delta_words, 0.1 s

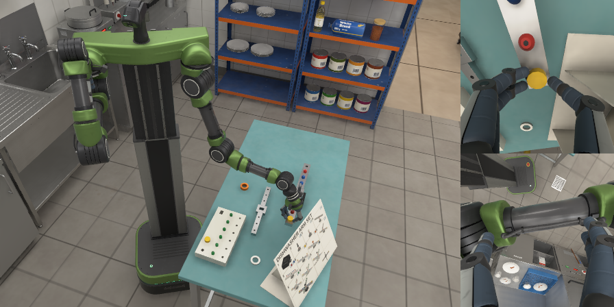R -504 792 1166, 0 100 0, 17 0 -98, 126, tips 0 -75 146, 12 74 147, -12 74 147. L 351 1500 1158, -1 100 0, 77 1 -64, 28, tips 0 24 145, 12 -20 147, -12 -21 146. Base. Camera 2451, 2 68 74, 100 -3 0

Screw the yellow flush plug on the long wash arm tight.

R right 0 L right 0 cw 10 close 10t500491498i500506498m500504499 B500500500
